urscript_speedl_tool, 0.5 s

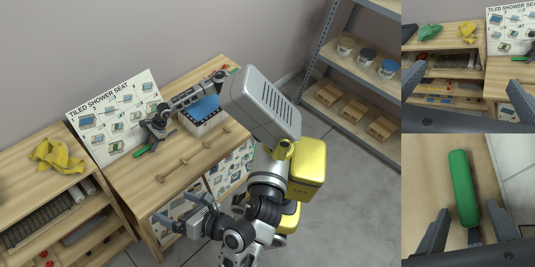R -242 1180 798, -40 85 -33, -63 0 77, 50. L -72 766 322, -78 37 50, 62 41 67, 110. Base. Camera 1196, 0 80 60, 100 0 0

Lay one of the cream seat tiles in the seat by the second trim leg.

speedl(in_tool([0.051, 0.000, -0.153, -0.06, 0.00, 0.13]), a=5) # right
rq_move(85) # right
speedl(in_tool([0.000, 0.000, 0.000, 0.00, 0.00, 0.00]), a=5) # left
rq_move(0) # left
set_base([0.000, 0.000, 0.000])
